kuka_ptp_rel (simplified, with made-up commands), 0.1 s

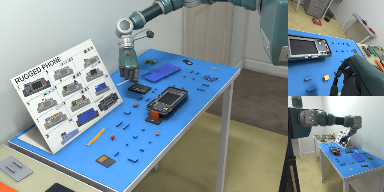R joints 84 40 -103 72 134 -64 -89, 561 -118 81, 0 7 -100, -22 97 7, 11, tips 18 29 106, 18 64 108, 6 45 63, -10 43 56, -22 42 51. Torso joints 701. Base. Camera 423 1211 799, 6 -86 -50, -100 -6 -3

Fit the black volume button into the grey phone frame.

PTP_REL {A1 1.33, A2 2.08, A3 -0.31, A4 4.26, A5 -1.10, A6 2.82, A7 4.65}
GRIP(0.0)
